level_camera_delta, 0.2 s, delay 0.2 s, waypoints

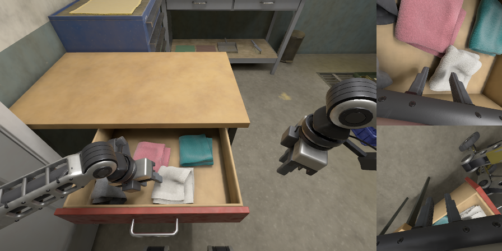R 239 378 201, -6 100 4, -48 0 -87, 24. L -114 502 212, 34 93 18, 94 -35 5, 44. Base. Head 0 49. Camera 1230, 0 75 66, 100 0 0

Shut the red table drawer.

R500500500 L500474501498501509510 B500500500 E499501
